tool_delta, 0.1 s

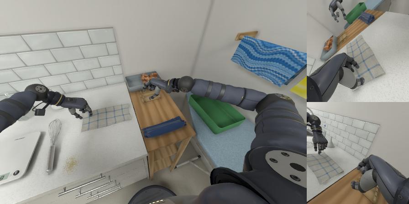R -32 400 458, -54 84 5, -60 -42 67, 26, tips 15 18 124, 15 75 125, 6 44 74, -10 40 66, -22 39 59. L -385 491 369, 0 100 0, -93 0 -36, 20, tips 15 -22 125, 15 -72 126, 7 -43 74, -10 -40 66, -21 -39 60. Base. Head -20 46. Camera 1443, 0 72 70, 100 0 0

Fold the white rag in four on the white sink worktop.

R500500500500500500499t500500500i500500500m500499500l501500500 L501497509500500503499t500500500i500500500m500500500r500500500l500499500
